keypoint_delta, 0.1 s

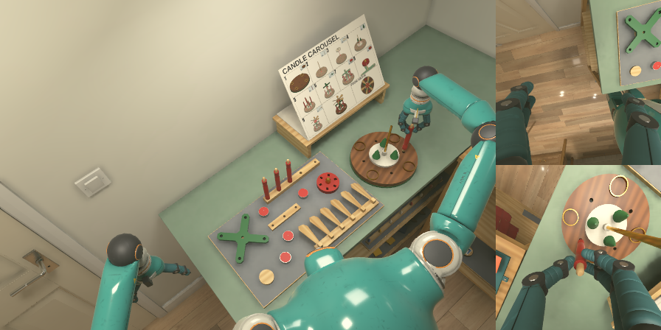R 427 1117 870, 2 100 -3, -95 3 30, 8, tips 0 -13 147, 12 12 147, -12 13 147. L -373 972 312, -1 100 0, 92 1 38, 126, tips 0 75 145, 12 -74 147, -12 -74 147. Base. Camera 1286, -12 82 56, 99 14 0

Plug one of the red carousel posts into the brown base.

R500502500492500502508500498t500507498i500496499m500495498 L500500500 B500500500
